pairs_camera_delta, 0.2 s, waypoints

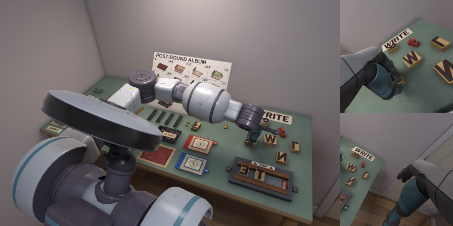R 578 76 667, 6 77 63, 50 -57 65, 119, tips 21 -14 152, 30 130 154, 6 130 155. L 366 124 1051, 6 77 63, -43 59 -68, 11, tips 21 -40 153, 29 -71 154, 6 -71 154. Camera 817, -6 -77 -64

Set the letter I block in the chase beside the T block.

R: position x=+0 y=+0 z=+0 thumb thumb_x=+0 thumb_y=+0 thumb_z=+0 | L: position x=-1 y=-19 z=-21 rotation rx=+0.1 ry=+1.2 rz=+1.0 grip=-11 thumb thumb_x=+1 thumb_y=-16 thumb_z=-5 index index_x=+0 index_y=+11 index_z=-4 middle middle_x=+0 middle_y=+5 middle_z=-2
